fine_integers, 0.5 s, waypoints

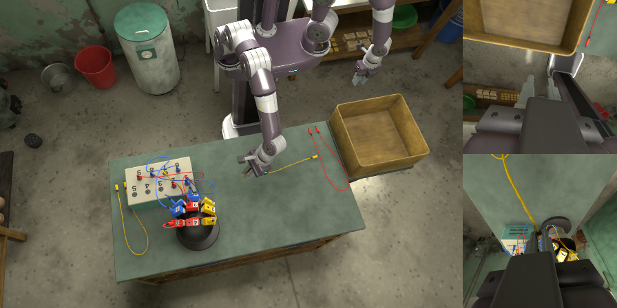R 544 -210 245, 5 -37 -93, 97 24 -5, 11. L 210 374 250, 0 -2 -100, -1 -100 2, 26. Base. Camera 974 -369 1446, -40 9 -91, 20 98 1
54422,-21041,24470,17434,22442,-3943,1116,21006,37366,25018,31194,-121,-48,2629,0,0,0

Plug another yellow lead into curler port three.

59722,-31988,28748,21471,20404,3264,30,21004,37307,25043,31252,-14,-120,2629,17,21,5
